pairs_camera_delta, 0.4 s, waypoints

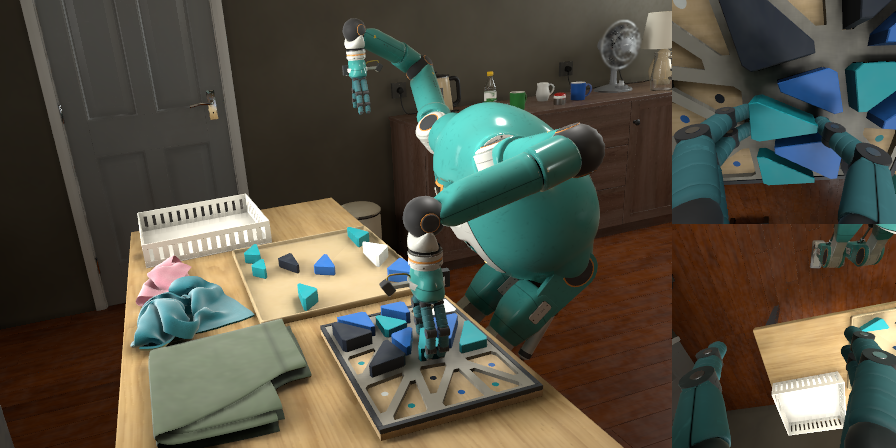R 77 -381 1893, 9 94 33, 16 31 -94, 126, tips 0 -75 146, 12 74 147, -12 74 147. L 167 209 1065, 8 94 33, -17 -31 93, 66, tips 0 42 145, 12 -41 146, -12 -41 146. Base. Camera 1361, -9 -94 -33

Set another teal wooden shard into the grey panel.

R: position x=+0 y=+0 z=+0 index index_x=+0 index_y=+0 index_z=+0 middle middle_x=+0 middle_y=+0 middle_z=+0 | L: position x=+0 y=-2 z=-1 grip=+6 thumb thumb_x=+0 thumb_y=+4 thumb_z=+0 index index_x=+0 index_y=-3 index_z=+0 middle middle_x=+0 middle_y=-3 middle_z=+0 | base forward=+0 left=+0 turn_left=+0.0
